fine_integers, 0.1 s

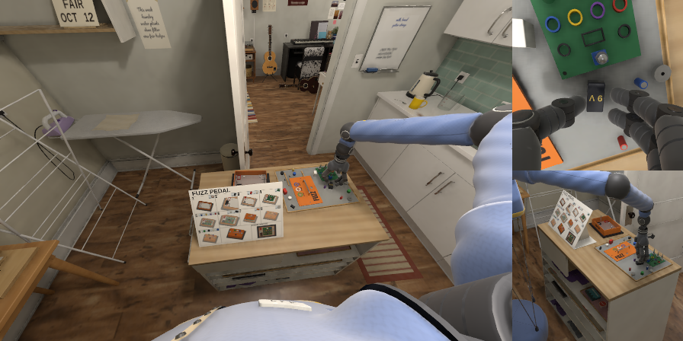R 743 -571 54, -3 -8 -100, -32 -94 9, 29, tips 0 -26 176, 15 25 178, -15 25 178. Base. Camera 136 -20 870, 68 -8 -73, -13 -99 0
74346,-57093,5384,30159,-4979,-181,2907,0,-2640,17613,1517,2517,17793,-1517,2517,17793,0,0,0

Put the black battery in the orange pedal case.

74444,-57084,3397,30161,-4972,-146,2971,0,-2670,17622,1517,2575,17804,-1517,2575,17804,5,-21,0
